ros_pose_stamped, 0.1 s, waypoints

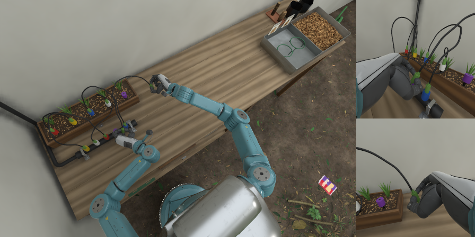R 720 -144 159, 41 63 -66, 88 -46 11, 2, tips 20 34 106, 18 57 107, 7 45 63. L 612 87 108, 80 -20 -57, -38 -90 -21, 3, tips 18 -34 106, 18 -58 107, 6 -45 63. Base. Camera 241 79 1047, 26 -26 -93, -56 -82 7
right_pose: {position: {x: 0.7197, y: -0.1442, z: 0.1593}, orientation: {x: -0.767, y: -0.490, z: -0.377, w: 0.168}}
right_gripper: {position: 0.0016}
right_thumb: {thumb_x: 0.0200, thumb_y: 0.0344, thumb_z: 0.1059}
right_index: {index_x: 0.0185, index_y: 0.0573, index_z: 0.1072}
right_middle: {middle_x: 0.0067, middle_y: 0.0445, middle_z: 0.0630}
left_pose: {position: {x: 0.6121, y: 0.0872, z: 0.1076}, orientation: {x: -0.858, y: 0.220, z: -0.464, w: 0.003}}
left_gripper: {position: 0.0027}
left_thumb: {thumb_x: 0.0181, thumb_y: -0.0340, thumb_z: 0.1062}
left_index: {index_x: 0.0183, index_y: -0.0578, index_z: 0.1073}
left_middle: {middle_x: 0.0060, middle_y: -0.0455, middle_z: 0.0628}
base: {forward: 0.0000, left: 0.0000, turn_left: 0.000}

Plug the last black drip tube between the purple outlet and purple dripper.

right_pose: {position: {x: 0.7519, y: -0.0786, z: 0.1619}, orientation: {x: -0.740, y: -0.418, z: -0.475, w: 0.229}}
right_gripper: {position: 0.0000}
right_thumb: {thumb_x: 0.0216, thumb_y: 0.0578, thumb_z: 0.0911}
right_index: {index_x: 0.0241, index_y: 0.0357, index_z: 0.0903}
right_middle: {middle_x: 0.0068, middle_y: 0.0446, middle_z: 0.0630}
left_pose: {position: {x: 0.6236, y: 0.1007, z: 0.1120}, orientation: {x: -0.828, y: 0.119, z: -0.547, w: -0.024}}
left_gripper: {position: 0.0000}
left_thumb: {thumb_x: 0.0192, thumb_y: -0.0450, thumb_z: 0.1010}
left_index: {index_x: 0.0208, index_y: -0.0465, index_z: 0.1007}
left_middle: {middle_x: 0.0060, middle_y: -0.0455, middle_z: 0.0629}
base: {forward: 0.0001, left: -0.0002, turn_left: 0.000}
